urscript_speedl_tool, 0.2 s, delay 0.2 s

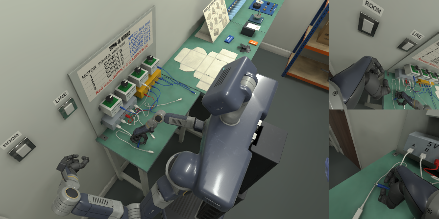R -132 1206 604, -8 88 -47, -99 0 16, 7, tips 17 31 106, 18 62 107, 7 43 74, -10 40 66, -21 39 60. L -325 845 366, 37 48 79, 93 -26 -28, 11, tips 17 -28 106, 17 -66 108, 7 -43 74, -10 -40 66, -21 -39 60. Base. Camera 1216, 2 81 59, 100 -2 0

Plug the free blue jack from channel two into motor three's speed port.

speedl(in_tool([-0.017, 0.001, 0.030, 0.00, 0.00, 0.00]), a=5) # right
rq_move(237) # right
set_thumb([0.000, 0.000, 0.000]) # right
set_index([0.000, 0.000, 0.000]) # right
set_middle([-0.005, 0.000, -0.001]) # right
set_ring([0.000, 0.000, 0.000]) # right
set_little([0.000, 0.000, 0.000]) # right
speedl(in_tool([0.000, 0.000, 0.000, 0.00, 0.00, 0.00]), a=5) # left
rq_move(226) # left
set_thumb([0.000, 0.000, 0.000]) # left
set_index([0.000, 0.000, 0.000]) # left
set_middle([0.000, 0.000, 0.000]) # left
set_ring([0.000, 0.000, 0.000]) # left
set_little([0.000, 0.000, 0.000]) # left
set_base([0.000, 0.000, 0.00])
